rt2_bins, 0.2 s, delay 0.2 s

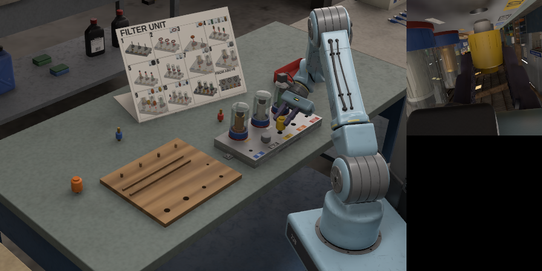R 76 -444 928, 73 41 -54, -49 87 0, 28. Base. Camera 802 1040 1918, -26 -80 -55, -96 29 4

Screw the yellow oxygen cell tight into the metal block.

0 128 129 124 128 128 128 185 128 128 128
